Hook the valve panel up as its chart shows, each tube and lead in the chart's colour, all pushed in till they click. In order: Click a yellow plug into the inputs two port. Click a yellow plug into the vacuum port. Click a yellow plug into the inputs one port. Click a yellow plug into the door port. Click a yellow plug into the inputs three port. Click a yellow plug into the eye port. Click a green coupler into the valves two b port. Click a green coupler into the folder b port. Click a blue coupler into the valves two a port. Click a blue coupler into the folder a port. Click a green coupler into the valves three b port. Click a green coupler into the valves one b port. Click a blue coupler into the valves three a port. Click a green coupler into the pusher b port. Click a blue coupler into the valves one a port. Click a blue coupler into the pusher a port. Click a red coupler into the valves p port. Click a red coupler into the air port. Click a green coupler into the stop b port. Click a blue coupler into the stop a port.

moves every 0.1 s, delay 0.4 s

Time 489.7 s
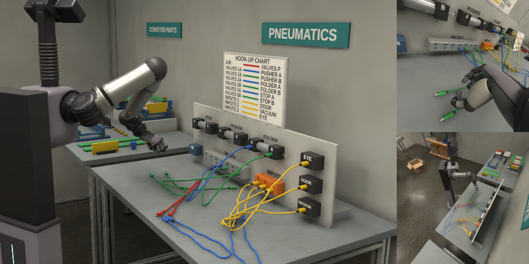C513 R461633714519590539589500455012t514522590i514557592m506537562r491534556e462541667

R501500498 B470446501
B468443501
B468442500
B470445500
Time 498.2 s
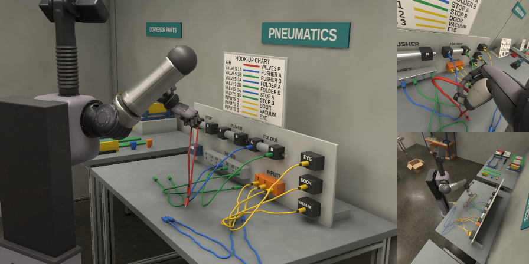C513 R497590661523588541587500451000t515531590i516544592m506538552r491536547e488528587

R502455505502500499500
R502456505
R501459505
R501467504501500499500
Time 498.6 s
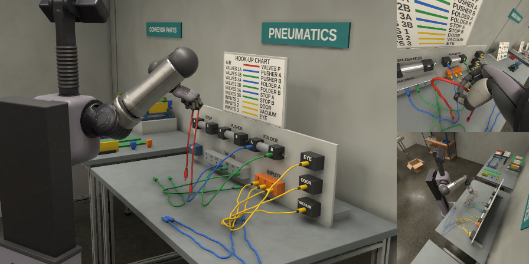C513 R498574662524588542587500451000t515531590i516544592m506538552r491536547e488528584

R500476503
R500486502
hold
hold
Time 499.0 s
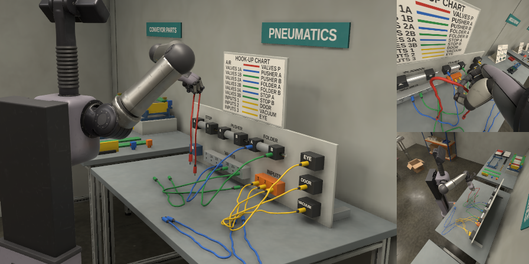C513 R499560664524587543587500451000t515531590i516544592m506538552r491536547e485525584

hold
hold
hold
hold
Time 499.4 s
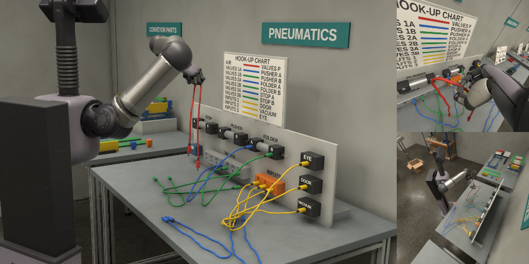C513 R500555665524587544587500451000t515531590i516544592m506538552r491536547e484524584

hold
hold
hold
hold
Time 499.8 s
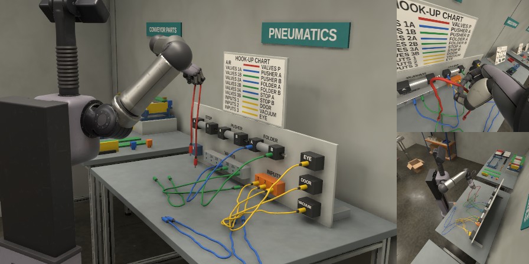C513 R500555665524587544587500451000t515531590i516544592m506538552r491536547e484524584

hold
hold
hold
hold
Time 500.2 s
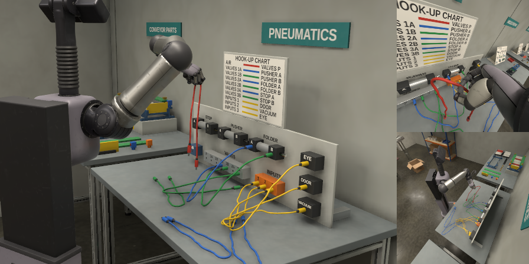C513 R500555665524587544587500451000t515531590i516544592m506538552r491536547e484524584

hold
hold
hold
hold
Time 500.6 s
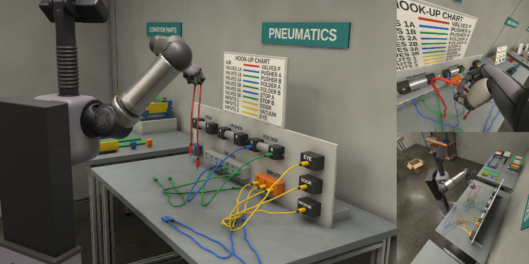C513 R500555665524587544587500451000t515531590i516544592m506538552r491536547e484524584

hold
hold
hold
hold
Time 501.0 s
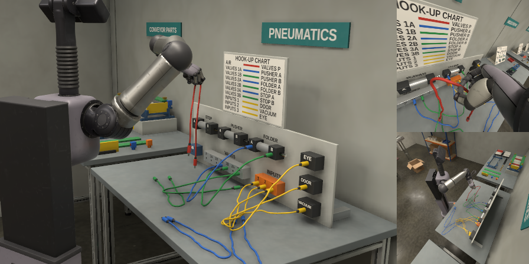C513 R500555665524587544587500451000t515531590i516544592m506538552r491536547e484524584

hold
hold
hold
hold
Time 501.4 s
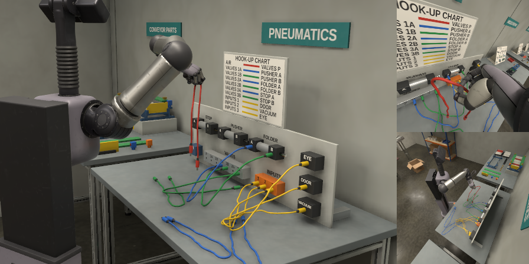C513 R500555665524587544587500451000t515531590i516544592m506538552r491536547e484524584

hold
hold
hold
hold
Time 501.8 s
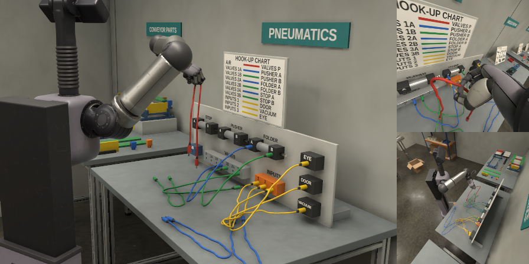C513 R500555665524587544587500451000t515531590i516544592m506538552r491536547e484524584

hold
hold
hold
hold
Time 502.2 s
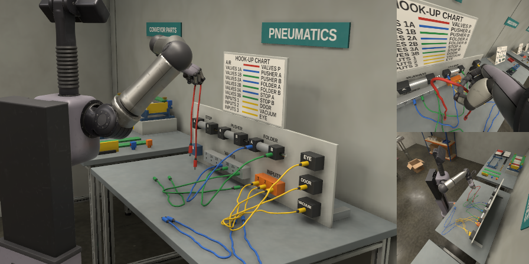C513 R500555665524587544587500451000t515531590i516544592m506538552r491536547e484524584

hold
hold
hold
hold
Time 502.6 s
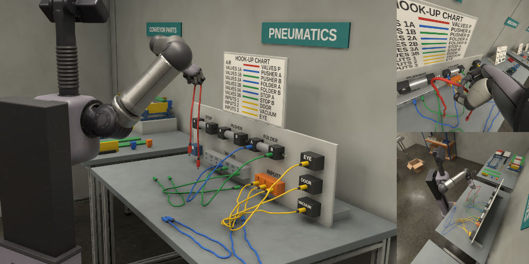C513 R500555665524587544587500451000t515531590i516544592m506538552r491536547e484524584

hold
hold
hold
hold
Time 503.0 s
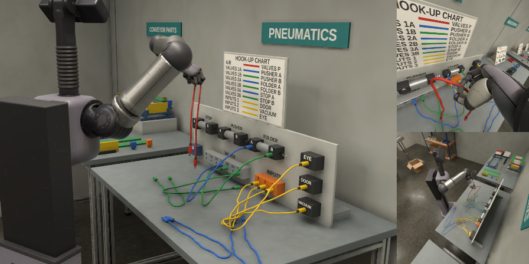C513 R500555665524587544587500451000t515531590i516544592m506538552r491536547e484524584

hold
hold
hold
hold
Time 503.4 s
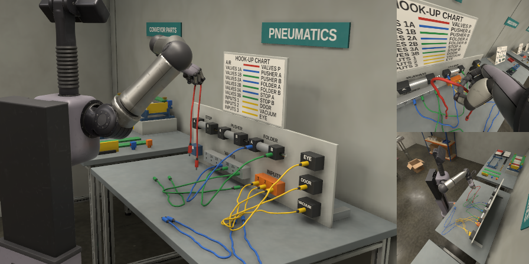C513 R500555665524587544587500451000t515531590i516544592m506538552r491536547e484524584

hold
hold
hold
hold
